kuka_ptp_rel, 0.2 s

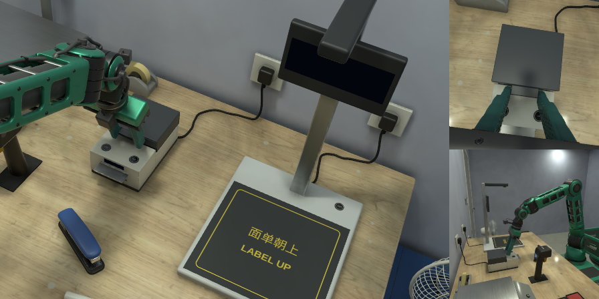R joints -28 13 -29 107 -8 39 -173, 862 -20 100, 35 0 -94, 0 -100 0, 50. Camera 106 -470 1007, 66 20 -72, 40 -91 12

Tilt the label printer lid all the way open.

PTP_REL {A1 0.12, A2 -0.15, A3 0.03, A4 -1.47, A5 -0.18, A6 1.64, A7 0.12}
GRIP(44.6)
